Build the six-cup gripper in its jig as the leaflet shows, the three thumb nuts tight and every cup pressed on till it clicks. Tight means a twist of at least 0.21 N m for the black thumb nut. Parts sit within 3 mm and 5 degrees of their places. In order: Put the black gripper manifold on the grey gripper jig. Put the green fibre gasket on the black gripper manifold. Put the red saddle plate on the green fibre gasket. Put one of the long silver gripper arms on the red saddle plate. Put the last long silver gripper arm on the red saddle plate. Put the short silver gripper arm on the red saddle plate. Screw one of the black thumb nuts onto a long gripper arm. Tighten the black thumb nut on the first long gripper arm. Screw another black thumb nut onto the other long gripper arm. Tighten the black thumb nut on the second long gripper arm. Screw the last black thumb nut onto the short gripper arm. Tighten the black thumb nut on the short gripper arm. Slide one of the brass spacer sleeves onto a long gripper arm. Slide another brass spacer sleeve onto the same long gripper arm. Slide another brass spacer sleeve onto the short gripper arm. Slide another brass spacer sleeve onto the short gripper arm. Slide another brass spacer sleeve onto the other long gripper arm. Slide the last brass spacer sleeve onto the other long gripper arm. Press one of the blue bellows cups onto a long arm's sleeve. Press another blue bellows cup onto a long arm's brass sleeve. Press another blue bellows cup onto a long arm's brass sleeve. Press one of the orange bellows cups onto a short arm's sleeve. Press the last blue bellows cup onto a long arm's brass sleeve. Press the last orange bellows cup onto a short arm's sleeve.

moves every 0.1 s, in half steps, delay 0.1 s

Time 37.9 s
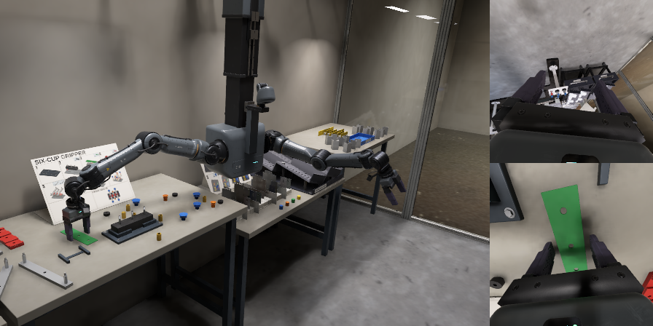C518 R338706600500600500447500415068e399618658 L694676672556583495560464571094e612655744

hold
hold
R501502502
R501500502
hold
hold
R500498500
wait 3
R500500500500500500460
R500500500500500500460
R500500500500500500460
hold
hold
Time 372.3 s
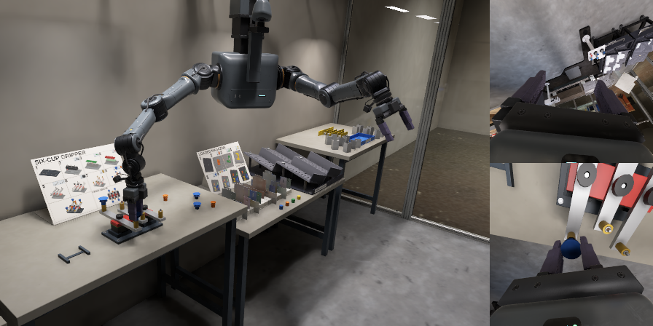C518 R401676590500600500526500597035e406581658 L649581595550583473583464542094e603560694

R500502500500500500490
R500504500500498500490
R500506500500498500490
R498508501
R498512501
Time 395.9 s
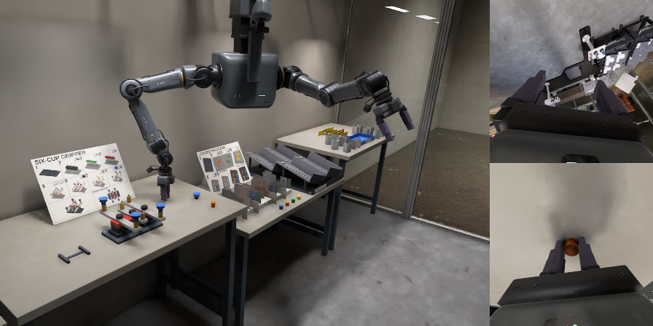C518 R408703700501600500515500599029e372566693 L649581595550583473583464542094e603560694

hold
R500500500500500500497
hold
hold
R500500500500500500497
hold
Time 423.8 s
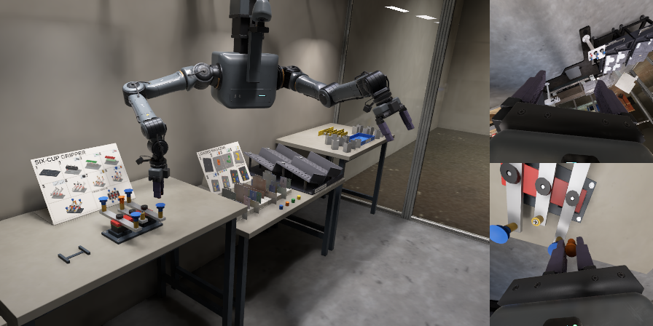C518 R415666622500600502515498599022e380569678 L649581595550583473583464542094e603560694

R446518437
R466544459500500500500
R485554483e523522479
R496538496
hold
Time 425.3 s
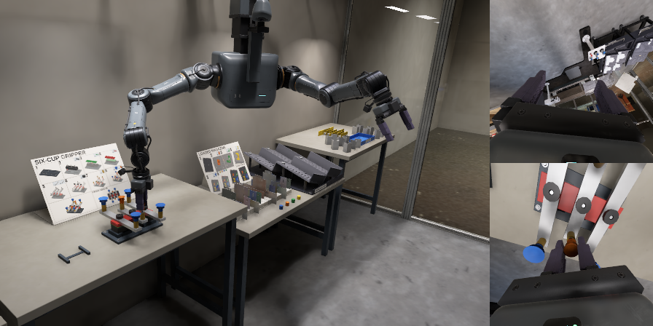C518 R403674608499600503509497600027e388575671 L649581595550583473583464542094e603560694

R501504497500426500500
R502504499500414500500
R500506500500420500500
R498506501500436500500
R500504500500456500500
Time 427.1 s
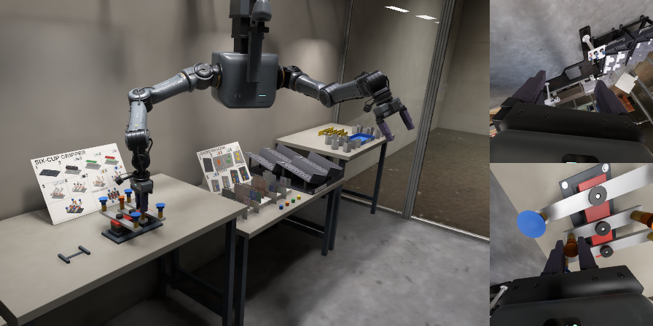C518 R403676608498600501432498573027e388574670 L649581595550583473583464542094e603560694

R498508501
R496510502
R496510502
hold
hold
R496502502
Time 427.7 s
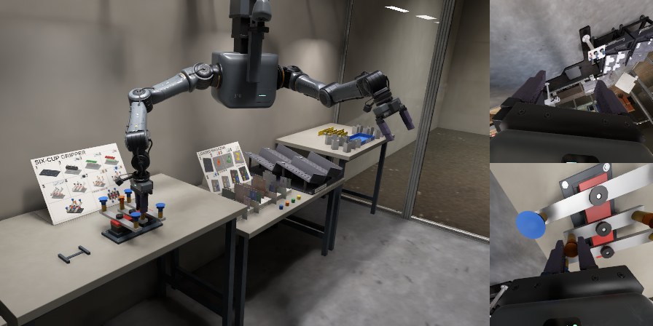C518 R403677607499600501432498573026e389575670 L649581595550583473583464542094e603560694

R498496501
hold
R498494501
hold
hold
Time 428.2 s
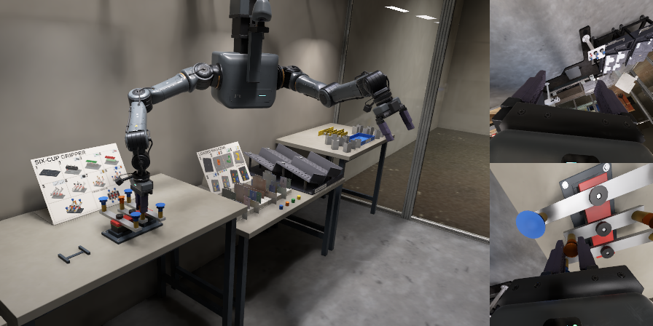C518 R403677608499600501432499573026e388575671 L649581595550583473583464542094e603560694

R500500500500500500500
hold
hold
hold
R497498499500500500514
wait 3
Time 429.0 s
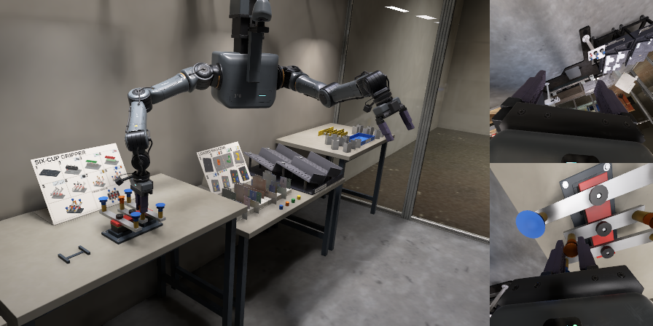C518 R403677608499600500432499573026e388574671 L649581595550583473583464542094e603560694

hold
R500500500
hold
hold
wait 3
R503500501503500501500
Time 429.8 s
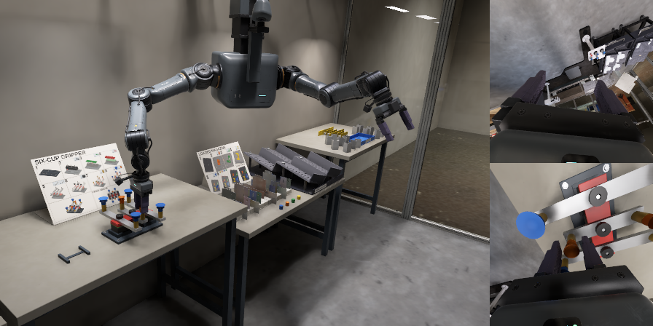C518 R402677608499600500432499573040e388574671 L649581595550583473583464542094e603560694

hold
R502500499501498502500
hold
R500500500500500500500
hold
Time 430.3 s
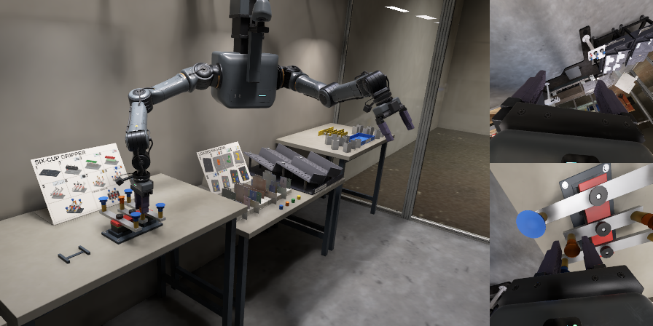C518 R403677608498600502431497573040e389575670 L649581595550583473583464542094e603560694

R500478500
R502450499
R499430498
R500422500
R500422500499500498500
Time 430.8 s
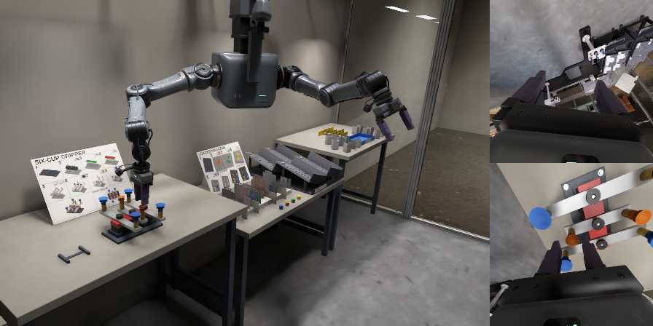C518 R403665607498600501432498573040e386570671 L649581595550583473583464542094e603560694

R502426499498500496500
R500438500
R500450500499500498500
R501470502
hold
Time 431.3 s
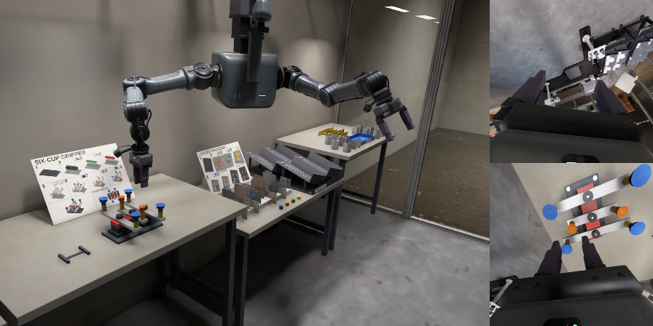C518 R403647607500600500432500573040e381562675 L649581595549583473583464542094e603560694

R500498500
hold
hold
hold
hold
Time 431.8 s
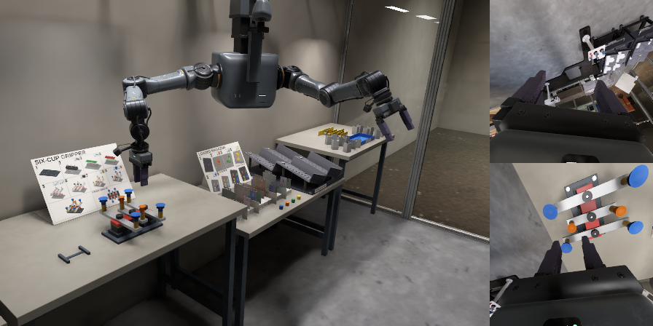C518 R403647608500600500432500573040e381562675 L649581595550583473583464542094e603560694

hold
hold
hold
hold
hold
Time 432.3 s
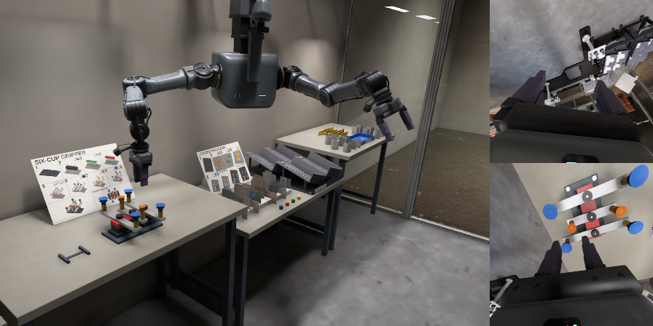C518 R403647607500600500432500573040e381562675 L649581595550583473583464542094e603560694

done
